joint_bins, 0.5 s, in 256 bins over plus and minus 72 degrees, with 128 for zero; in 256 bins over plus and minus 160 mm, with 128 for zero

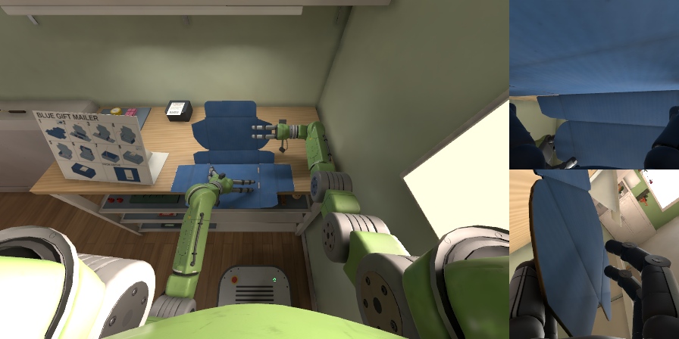R joints 5 40 15 30 122 -110 -109, 666 -2 1016, 8 100 -6, -76 10 64, 30, tips 18 -25 147, 18 21 146, -18 21 146, -18 -22 147. L joints -6 -37 44 99 32 -67 -90, 516 102 874, 72 -28 -64, 37 93 1, 126, tips 19 101 127, 18 -104 127, -18 -102 128, -18 102 129. Torso joints 697. Base. Head 0 55. Camera 101 -1 1533, 57 0 -82, 0 -100 0

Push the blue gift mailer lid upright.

126 117 144 145 121 107 133 60 128 128 128 128 128 128 128 128 128 128 128 128 128 128 128 128 128 128 128 255 128 128 128 128 129 129 128 128 128 128 128 128 128 128 128 128 128 128
